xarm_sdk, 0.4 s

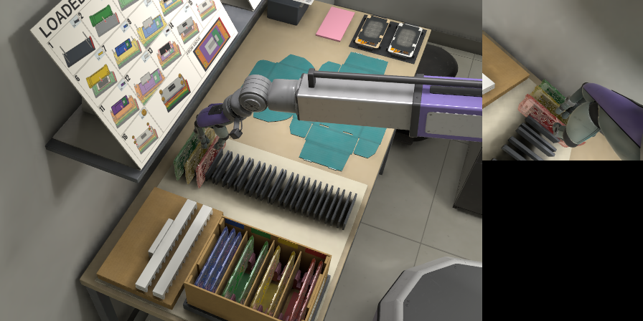R 775 346 107, 0 0 -100, 94 34 0, 16, tips 15 32 122, 24 63 123, 6 63 123, -9 31 79, -18 32 70. Base. Camera 90 1018 1205, 42 -48 -77, -76 -65 0
arm.set_servo_cartesian([775.2, 346.4, 106.6, 179.8, 0.0, 109.7])
arm.set_gripper_position(143)
arm.move_thumb(14.8, 32.4, 121.7)
arm.move_index(23.6, 62.8, 122.9)
arm.move_middle(6.0, 63.2, 123.2)
arm.move_ring(-9.1, 31.2, 78.6)
arm.move_little(-18.4, 32.3, 70.3)
base.move(0.0, 0.0, 0.0)

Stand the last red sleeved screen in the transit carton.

arm.set_servo_cartesian([776.3, 346.3, 91.4, 179.8, 0.0, 109.8])
arm.set_gripper_position(59)
arm.move_thumb(14.8, 36.4, 121.7)
arm.move_index(23.6, 60.7, 122.0)
arm.move_middle(6.0, 57.3, 123.2)
arm.move_ring(-9.2, 31.0, 77.8)
arm.move_little(-17.8, 32.9, 71.1)
